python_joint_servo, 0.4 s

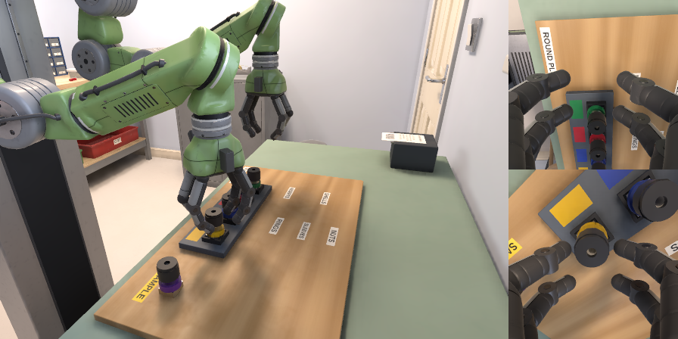R joints -15 -11 76 45 124 142 86, 499 -85 80, -1 0 -100, 59 80 0, 38, tips 18 -27 147, 18 27 147, -18 25 146, -18 -26 146. L joints 2 -20 91 46 71 -160 -116, 483 216 143, 0 0 -100, 100 -7 -1, 41, tips 19 28 146, 18 -29 147, -18 -28 147, -18 28 147. Torso joints 731. Base. Camera 729 -501 374, -33 85 -40, 94 35 -2
right.servo_j([-0.261, -0.199, 1.328, 0.789, 2.171, 2.486, 1.495])
right.gripper.move(0.038)
right.move_thumb(0.018, -0.027, 0.147)
right.move_index(0.018, 0.027, 0.147)
right.move_middle(-0.018, 0.025, 0.146)
right.move_ring(-0.018, -0.026, 0.146)
left.servo_j([0.043, -0.345, 1.591, 0.796, 1.234, -2.799, -2.017])
left.gripper.move(0.041)
left.move_thumb(0.019, 0.028, 0.146)
left.move_index(0.018, -0.029, 0.147)
left.move_middle(-0.018, -0.028, 0.147)
left.move_ring(-0.018, 0.028, 0.147)
torso.move(0.731)
base.move(0.000, 0.000, 0.000)

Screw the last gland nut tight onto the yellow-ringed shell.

right.servo_j([-0.294, -0.199, 1.443, 0.629, 2.234, 2.397, 0.704])
right.move_index(0.018, 0.026, 0.147)
right.move_middle(-0.018, 0.026, 0.147)
left.servo_j([0.043, -0.346, 1.586, 0.801, 1.233, -2.796, -2.019])
left.move_thumb(0.019, 0.029, 0.147)
left.move_middle(-0.018, -0.027, 0.147)
left.move_ring(-0.018, 0.028, 0.146)
